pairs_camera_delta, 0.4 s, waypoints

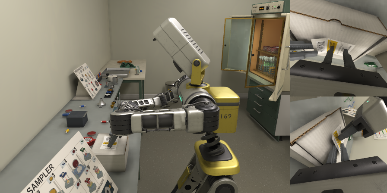R -171 201 1279, -25 66 -71, -12 -75 -66, 13. L -170 229 1212, -49 83 27, -1 30 -95, 30. Base. Camera 687, -1 -95 -30

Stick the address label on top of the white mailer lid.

R: position x=+0 y=-9 z=+29 rotation rx=+0.5 ry=-0.3 rz=-0.3 | L: position x=+0 y=+3 z=+0 rotation rx=-0.4 ry=+0.0 rz=-0.1 | base forward=+0 left=+0 turn_left=+0.0
